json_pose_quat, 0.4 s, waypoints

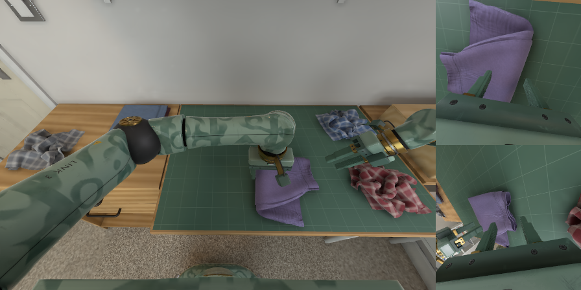R 434 -372 888, 7 57 -82, -8 -81 -57, 50. L 402 -154 860, -2 -13 -99, 12 98 -13, 69. Base. Head 0 52. Camera 158 -1 1325, 62 0 -78, 0 -100 0
{"right": {"position": [0.434, -0.372, 0.888], "rotation": [0.301, -0.952, 0.050, -0.020], "gripper": 0.050}, "left": {"position": [0.402, -0.154, 0.860], "rotation": [0.006, -0.063, -0.996, 0.066], "gripper": 0.069}, "base": [0.000, 0.000, 0.000], "head": [0.002, 0.901]}

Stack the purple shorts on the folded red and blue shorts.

{"right": {"position": [0.434, -0.371, 0.888]}, "left": {"position": [0.403, -0.155, 0.820], "rotation": [0.005, -0.064, -0.996, 0.069]}, "head": [0.002, 0.902]}
